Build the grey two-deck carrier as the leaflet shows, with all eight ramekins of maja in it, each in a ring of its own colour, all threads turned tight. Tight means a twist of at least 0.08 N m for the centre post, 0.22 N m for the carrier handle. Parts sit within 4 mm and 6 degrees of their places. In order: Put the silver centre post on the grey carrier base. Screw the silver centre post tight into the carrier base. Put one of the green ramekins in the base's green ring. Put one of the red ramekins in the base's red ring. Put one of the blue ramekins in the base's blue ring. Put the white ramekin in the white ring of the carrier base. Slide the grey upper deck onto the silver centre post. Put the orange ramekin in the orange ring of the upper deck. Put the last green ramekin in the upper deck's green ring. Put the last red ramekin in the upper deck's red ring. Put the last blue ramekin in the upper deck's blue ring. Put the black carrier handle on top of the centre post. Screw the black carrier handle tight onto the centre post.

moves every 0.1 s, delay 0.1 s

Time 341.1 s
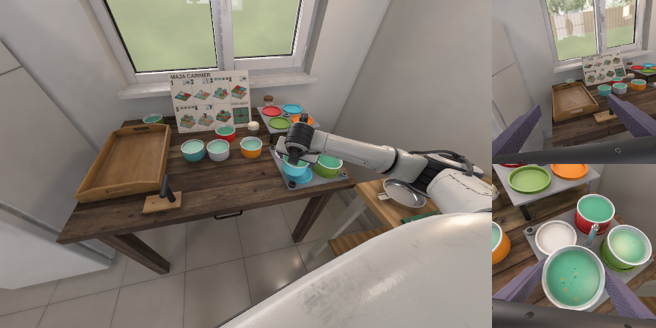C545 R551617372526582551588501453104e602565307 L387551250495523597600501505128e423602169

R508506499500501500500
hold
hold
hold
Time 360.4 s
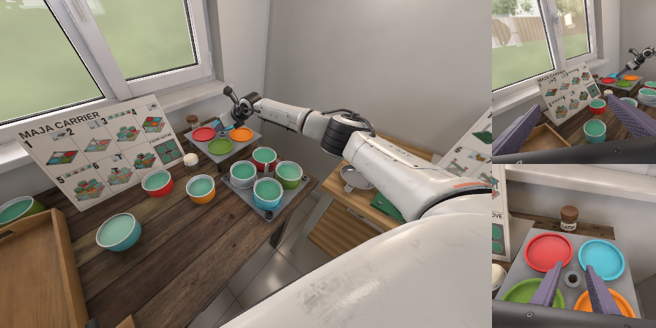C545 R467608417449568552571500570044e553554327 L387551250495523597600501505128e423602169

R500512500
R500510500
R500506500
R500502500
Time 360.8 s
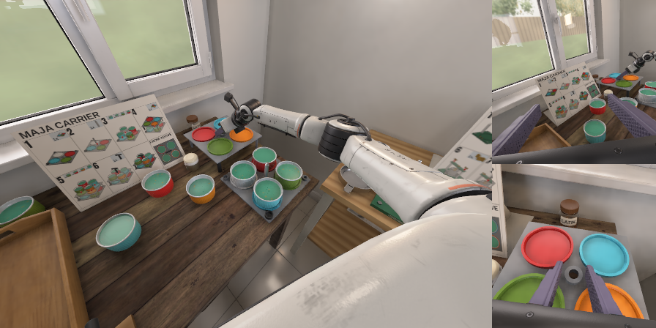C545 R467613417449568552571500570044e552556327 L387551250495523597600501505128e423602169

hold
R500500500500500500476
hold
hold
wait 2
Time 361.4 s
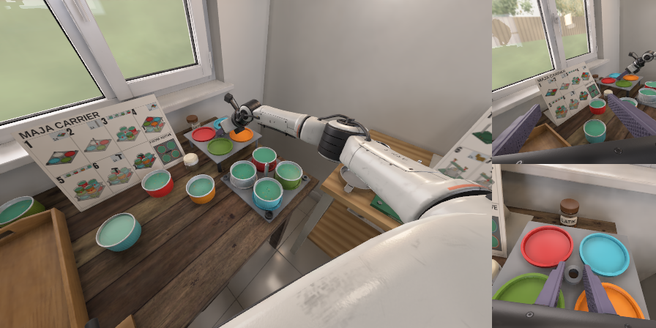C545 R467613417449568552571500570033e552557327 L387551250495523597600501505128e423602169

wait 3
R500493500
R500485500
R499476500
R501472496
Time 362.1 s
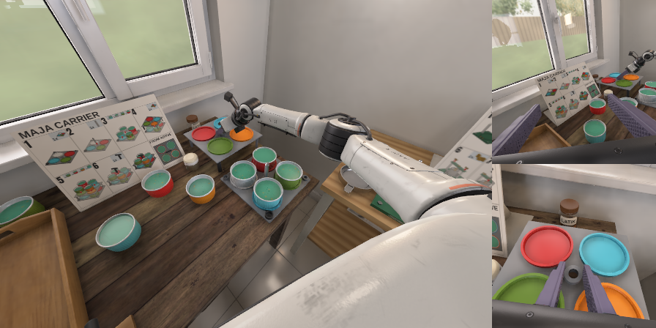C545 R467611416449569552572500570034e553555327 L387551250495523597600501505128e423602169

R507466489
R512464482
R514467477
R516475475e534488497
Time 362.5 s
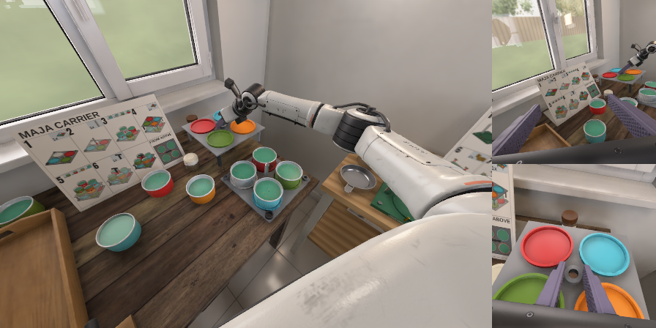C545 R470598412449569552572500570034e562550328 L387551250495523597600501505128e423602169

R518481475e533491495
R521486474e533493493
R523489471
R527490469
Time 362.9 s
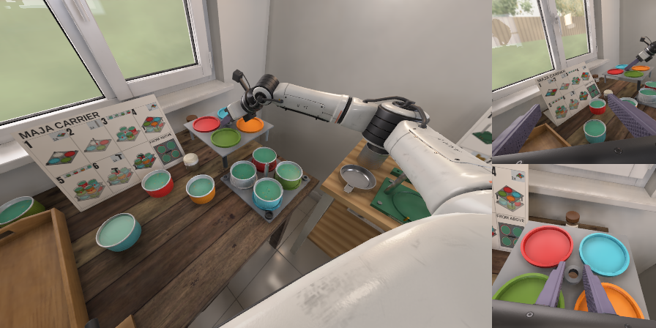C545 R478589401449568552572500570034e577546326 L387551250495523597600501505128e423602169

R531492466500499500500
R533495465
R534497464
R535499463
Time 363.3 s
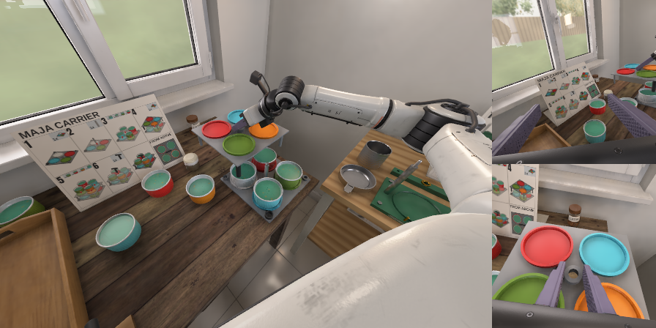C545 R492587386449568552571500570034e594544319 L387551250495522597600501505128e423602169

R534502464
R532506468
R527510474
R521513479
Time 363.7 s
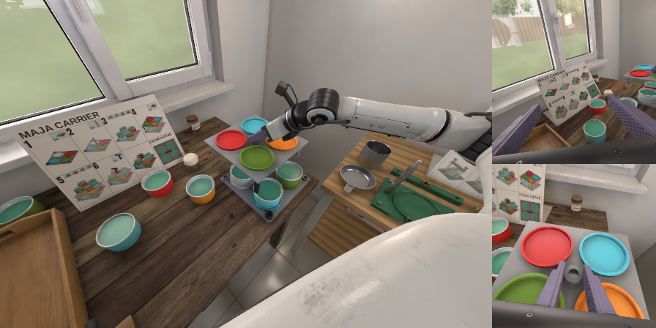C545 R507588371449568552571500570034e610542306 L387551250495522597600501505128e423602169

R515513485
R511513490
R508513494
R506514495
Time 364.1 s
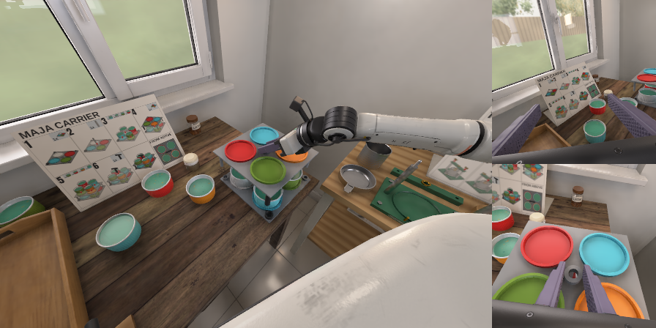C545 R514594364449568552571500570034e617541299 L387551250495523597600501505128e423602169

R503514496
R502513498
R501507499
hold
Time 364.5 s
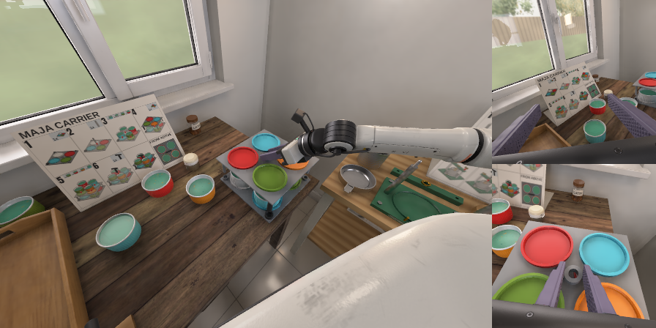C545 R516601363449569552571500570034e618542297 L387551250495523597600501505128e423602169

hold
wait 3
R500497500
hold
hold
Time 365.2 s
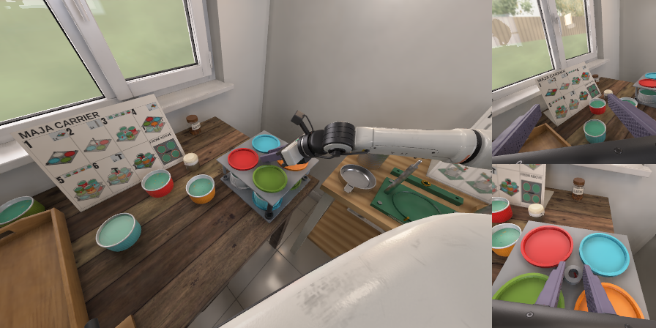C545 R516602363449569552571500570034e618542297 L387551250495523597600501505128e423602169

hold
R501503499
R501508499501499501500
R501509499
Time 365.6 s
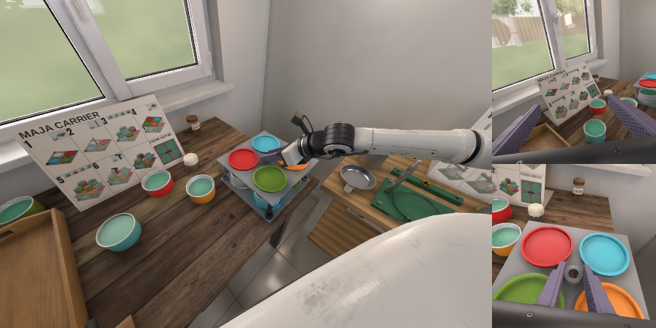C545 R516603363449568552571500571034e618542297 L387551250495523597600501505128e423602169

R501507499
R500506499
R500506499
R500505499
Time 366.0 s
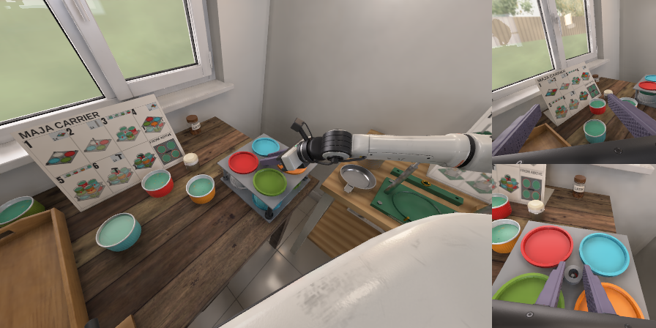C545 R516607363448568552571500571034e618543297 L387551250495523597600501505128e423602169

R500505499500500500500
R500505500
R500505500
hold
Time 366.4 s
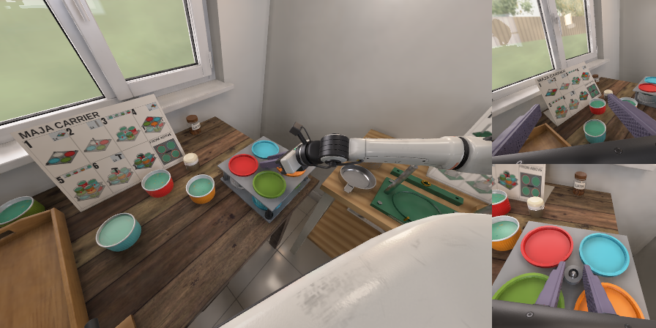C545 R516610363448568552571500571034e617544298 L387551250495523597600501505128e423602169

R501500499
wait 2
R500501500500500499510
R500501500500500499508
hold
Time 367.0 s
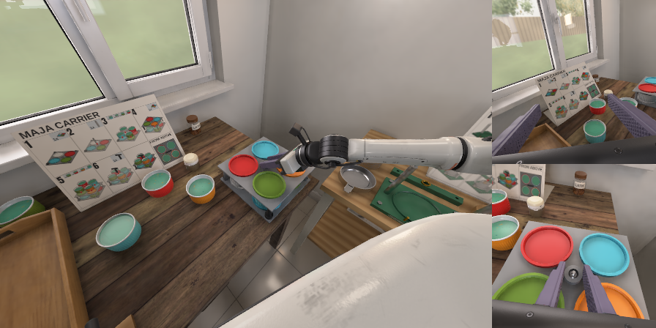C545 R516610363448568552571500571034e617544298 L387551250495522597600501505128e423602169

R500501500500500500500
hold
hold
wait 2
R500489500
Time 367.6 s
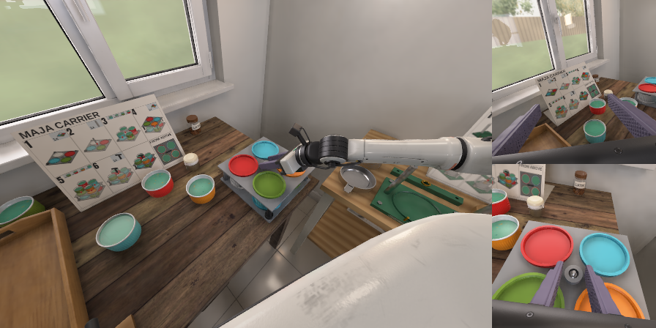C545 R516610363448568552571500571042e617544298 L387551250495522597600501505128e423602169

R499478499
R491475497e498493504
R480477493499500499540
R465482488497501498540
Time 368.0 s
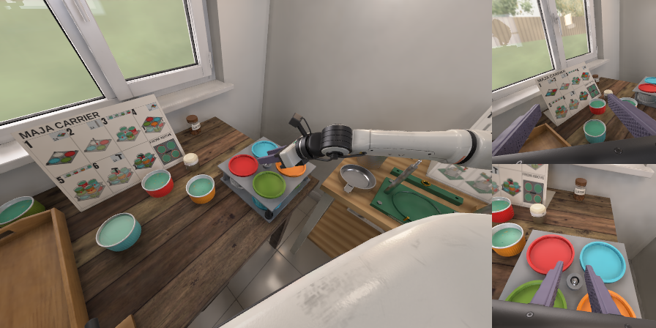C545 R513602362449568552571500571042e617542299 L387551250495522597600501505128e423602169

R452488483496501497540
R445494480496501496540
R443499479496501496540e441512541
R443503479496501496540e435509536
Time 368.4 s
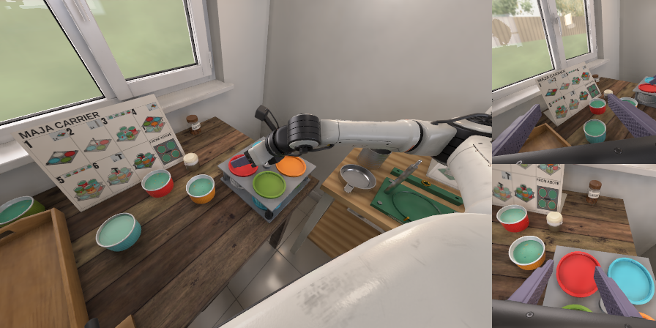C545 R492597354453574548572500570082e602547313 L387551250495523597600501505128e423602169

R444505478496501496534
R447509479496501496500
R451514482496501496500
R461522488497501497500
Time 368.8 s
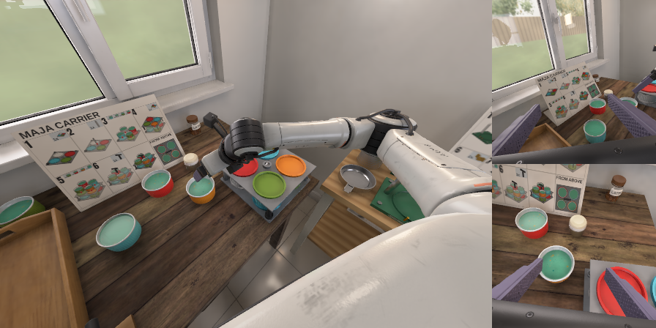C545 R467601344459580544573500568119e573552326 L387551250494523597600501505128e423602169

R474528493498501498500
R486528497
R494524500
R499514500
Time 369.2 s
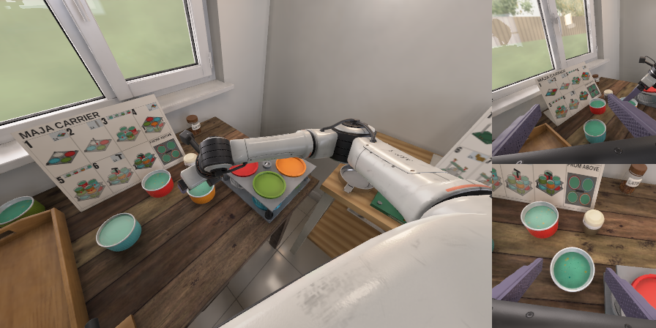C545 R457612342462582542574499567119e557557327 L387551250495523597600501505128e423602169

R500504500
hold
R501500500499500500500
hold
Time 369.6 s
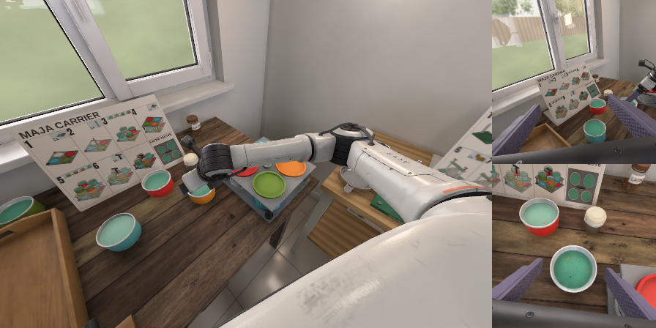C545 R457614342462582542574500568119e557559326 L387551250495523597600501505128e423602169

hold
R497508503e497500500
R494517507
R492522509
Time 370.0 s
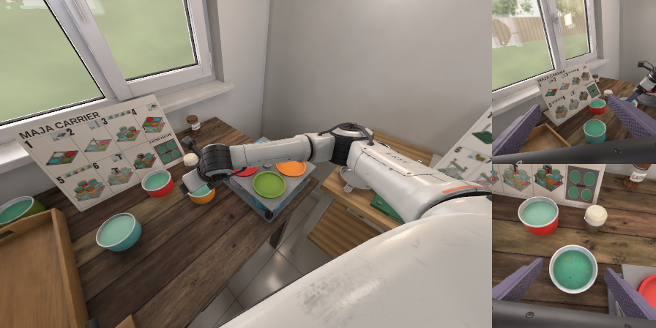C545 R456617343462583542574500567119e557559326 L387551250495522597600501505128e423602169

R492523509
R493521507
R495517506
R497510503
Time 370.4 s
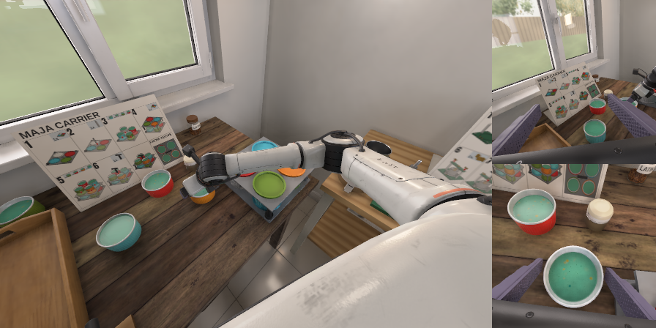C545 R453626346462583542574500567119e553563325 L387551250495523597600501505128e423602169

hold
hold
R500499500500500500472
hold
hold
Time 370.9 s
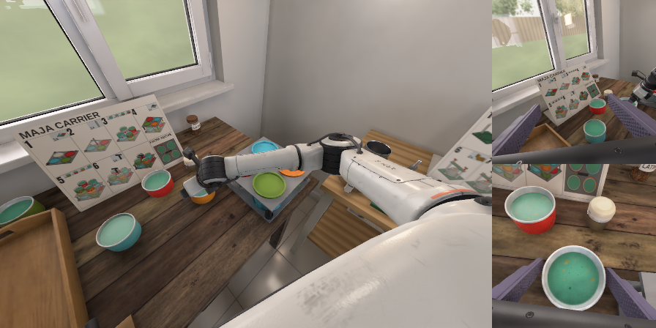C545 R452628347462583542574500567119e553565324 L387551250495523597600501505128e423602169

hold
hold
hold
R499489500
R500477500
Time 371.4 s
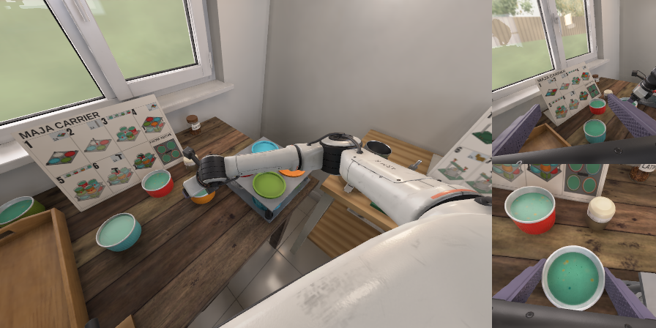C545 R452628347462583542574500567103e553564324 L387551250495523597600501505128e423602169

R502462499501501500500
R506454495501503500500e502479507
R513452494500506500500e506477507
R523456494500508500500e511481505
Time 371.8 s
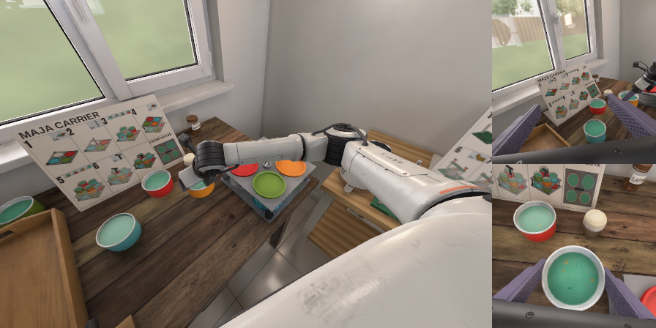C545 R454614346463582543575500566103e553558326 L387551250495523597600501505128e423602169

R533463498500509500500e521483504
R541472503500509500500e530485502
R548480508500510500500
R551485512500511500500
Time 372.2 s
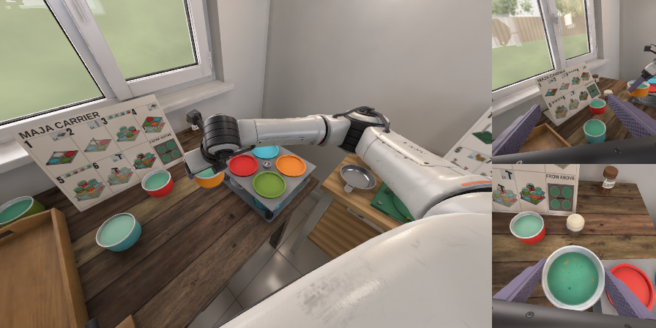C545 R468598345468583547583500556103e562550328 L387551250495522597600501505128e423602169

R553490514500511500500
R553493515500510500500
R554495515500510499500
R554496515501511499500
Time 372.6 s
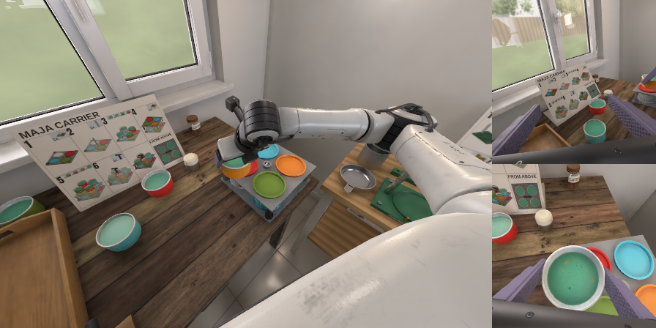C545 R490593351476583551591501542103e581548324 L387551250495522597600501505128e423602169

R553497514501511500500e540491480
R552499514500511500500e539490478
R552501514500510500500e536492475
R552504514500510499500e533493474
